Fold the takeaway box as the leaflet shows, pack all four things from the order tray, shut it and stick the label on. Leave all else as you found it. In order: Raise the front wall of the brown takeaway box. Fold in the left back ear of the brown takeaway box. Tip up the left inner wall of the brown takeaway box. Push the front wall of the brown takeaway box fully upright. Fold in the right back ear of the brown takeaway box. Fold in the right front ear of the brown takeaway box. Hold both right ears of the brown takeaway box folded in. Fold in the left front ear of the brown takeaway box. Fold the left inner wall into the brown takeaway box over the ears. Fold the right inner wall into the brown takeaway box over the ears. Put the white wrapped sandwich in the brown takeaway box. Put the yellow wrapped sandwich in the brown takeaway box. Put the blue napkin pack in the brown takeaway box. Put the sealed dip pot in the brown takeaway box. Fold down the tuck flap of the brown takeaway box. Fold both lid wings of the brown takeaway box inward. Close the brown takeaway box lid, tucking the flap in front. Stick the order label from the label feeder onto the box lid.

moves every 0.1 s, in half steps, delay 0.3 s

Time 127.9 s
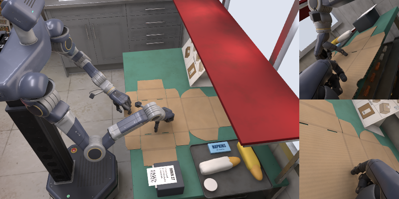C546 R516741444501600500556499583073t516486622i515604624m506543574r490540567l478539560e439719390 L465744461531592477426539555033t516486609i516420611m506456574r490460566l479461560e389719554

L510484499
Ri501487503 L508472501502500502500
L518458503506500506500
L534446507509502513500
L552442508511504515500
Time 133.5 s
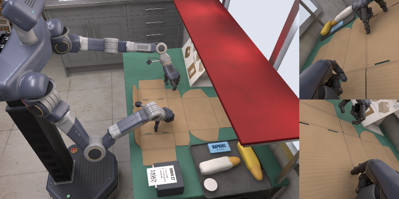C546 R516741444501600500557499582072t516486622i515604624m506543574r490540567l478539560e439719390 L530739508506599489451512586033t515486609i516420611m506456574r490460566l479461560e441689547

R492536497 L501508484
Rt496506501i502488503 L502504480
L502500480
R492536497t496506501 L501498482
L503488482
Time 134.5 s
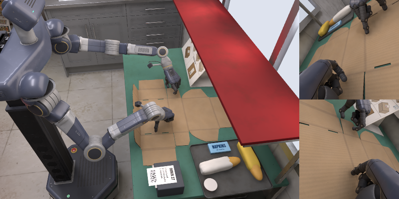C546 R516741444501600500557499582073t515486622i514603624m506543574r490540567l478539560e439719390 L531740504506599490451512587037t513490611i516420611m506456574r490460566l479461560e442690544

L506464428t504493498
L506480420t505494498
L508500420t505496499
L508514426
Ri504487503 L505526434t502502502e512504471
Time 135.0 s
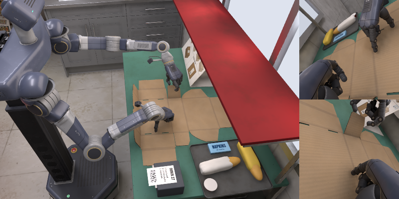C546 R516741444501600500558499582072t515486622i514603624m506543574r490540567l478539560e439719390 L531725493506599490451512587032t515485608i516420611m506456574r490460566l479461560e445684545

L505530438t500502502
L504538444t499503502
Rt495506501 L504548452t498502502
L505552466t497502501
Rt494506501 L504550478
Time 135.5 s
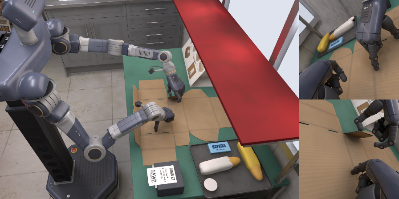C546 R516741444501600500558499582072t516487622i516604624m506543574r490540567l478539560e439719390 L533730475506599490452512587031t519484608i516420611m506456574r490460566l479461560e450684536

L501534490t497501500
L500514498t498501500
L499484510
Ri503488503 L500456522
L499424540e499468544
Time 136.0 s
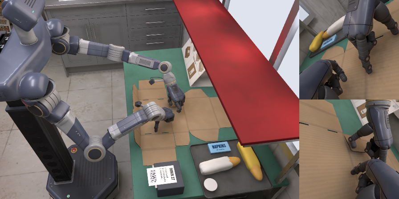C546 R516741444501600500558499582072t516486622i516604624m506543574r490540567l478539560e439719390 L533740468506599489451512587033t515486609i516420611m506456574r490460566l479461560e450688528

L494410556
Rt494507500 L485414567t501500500
L476430572
L465460586
Rt494507501 L458488597e452506568
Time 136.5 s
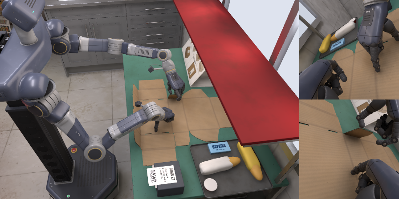C546 R516741444501600500558499582072t516486622i515604624m506543574r490540567l478539560e439719390 L531721480507599489451513586034t515487610i516420611m506456574r490460566l479461560e448682540

L454506605e447512566
Rt493507501 L452512605e443518558
L452516605e442520552
L452518603e442518544
L453532589e443524534
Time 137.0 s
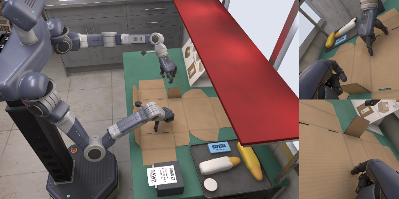C546 R516741444501600500558499582073t515486621i515604624m506543574r490540567l478539560e439719390 L521717504507599489451513586034t515487609i516420611m506456574r490460566l479461560e438683555

L454552569e446532522
L458574545e451540510
L464584523
L477578506
L490562499
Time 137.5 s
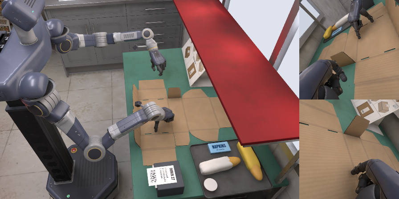C546 R516741444501600500558499581072t515486621i515604624m506543574r490540567l478539560e439719390 L508726528507599489451513586034t515487609i516420611m506456574r490460566l479461560e422690566

L496540494
L501524490
L503510486
L503504482
L502502480
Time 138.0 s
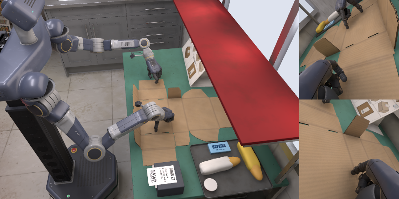C546 R516741444501600500558499581072t515486621i515604624m506543574r490540567l478539560e439719390 L504743529506599489451513586034t515487609i516420611m506456574r490460566l479461560e415699564

L502498480
L501490484
L503480484e504490506
L504464480t502497499e505482510
L504450472t503496499
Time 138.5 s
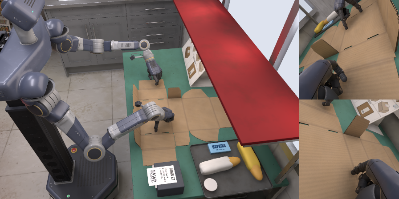C546 R516741444501600500558499581073t515486621i515604624m506543574r490540567l478539560e439719390 L504742526506599490451512587036t513489610i516420611m506456574r490460566l479461560e416700563

L503444460t503495498
Rt494507501 L504446448t504494498
L507454436t504493497
L507466432t505493497
L506476444t505494498
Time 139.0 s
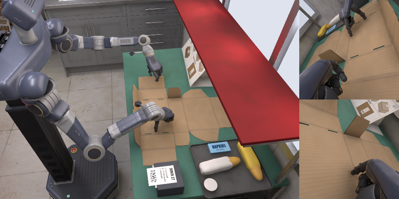C546 R516741444501600500558499581073t514486621i515604624m506543574r490540567l478539560e439719390 L504731523506599490451512587037t513490611i516420611m506456574r490460566l479461560e417696566

L505478464e510488501
Ri504488503 L500460478t502500501
L493442485t498503502
L491444481t497503502
L494458477t497503501
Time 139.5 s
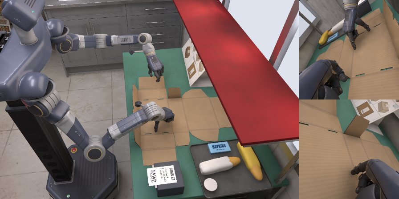C546 R516741444501600500558499581072t515486622i515604624m506543574r490540567l478539560e439719390 L505722511506599490452512587030t518483608i516420611m506456574r490460566l479461560e422692565

L497476484
hold
hold
hold
hold
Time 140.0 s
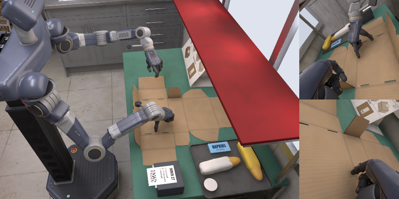C546 R516741444501600500558499581072t515486622i515604624m506543574r490540567l478539560e439719390 L503711507506599489451512587033t515487609i516420611m506456574r490460566l479461560e424687566

hold
hold
hold
hold
hold
hold
hold
hold
hold
hold
hold
hold
hold
hold
Rt493507501
hold
hold
hold
hold
hold
hold
hold
hold
hold
hold
Ri503488503
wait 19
Rt494507501 Lt500500501i500499502m500500501
Lt501504507i500493508m500499511r500500503l500501501
Lt502512513i502484513m499489532r499498527l502503513
Lt501520512i503479510m498461546r496473551l499491538
Lt497520506i505484505m498441537r497445550l493458547
Lt500513502i504494502m499449518r498442528l491438529
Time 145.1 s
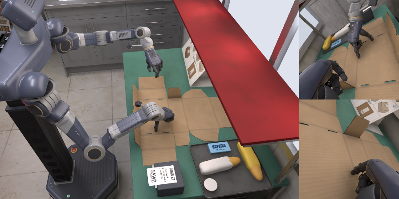C546 R516741444501600501558499581072t515486622i515603624m506543574r490540567l478539560e439719390 L503711507506599489451512586038t516489614i515415617m506457581r490460568l479462560e424687566

Ri504488503 Lt500505500i503498500m500474503r501459506l494446505
Lt500502500i501499500m500491500r501481498l498471493
Lr500491498l501489495
Ll501496498
L500500496
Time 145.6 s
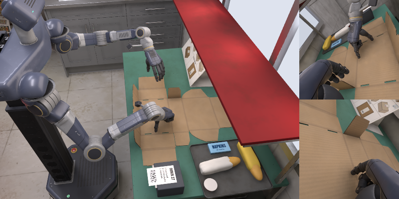C546 R516741444501600501558499581072t515486622i515603624m506543574r490540567l478539560e439719390 L503711507506599489451512587096t516511623i521395624m504396626r488397622l471399604e424687566

L495502486504494504500
L488504471509486511500
L476504450517476517500e520468502
L467504433520466524500e535452495
L462506425524460526500
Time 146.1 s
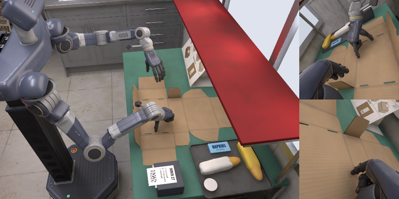C546 R516741444501600501558499581072t515486622i515603624m506543574r490540567l478539560e439719390 L502711505504600491448510585096t515512623i521394624m504394626r487393621l472396602e424687566

L460506423524458526500
L460508423524458528500
L460510425524460528500
L465522433520464522500
L472540448515470515500
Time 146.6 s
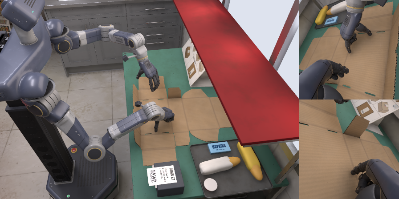C546 R516741444501600500558499581072t515486622i515603624m506543574r490540567l478539560e439719390 L492712488482598509424480562096t515512623i521394624m504394626r487393621l472395602e435676562

L484566469508482507500e514516475
L495582486502492500500e496534494
L508572497502498504500e499530490
L520554498505500512500
Ri503488503 L526536496507500519500
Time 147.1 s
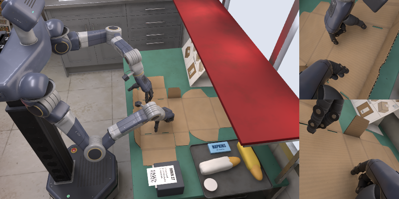C546 R516741444501600500558499581072t515486622i516604624m506543574r490540567l478539560e439719390 L483723475465592516416461537096t515512623i521394624m504394626r487393621l472395602e447672548

Rt496513504i502486504 L522526496509500519500
R492532497t499518502i500482499 L516522497507500515500t500493502
R492526497t500520498i500483497 L508526501505500512500t501491504m499495500
R494502496500500502500t501517500 L502528502t502490503m499492499
R500476496500504502500t502517496i501487494 Lt502489504i500496499m499490499
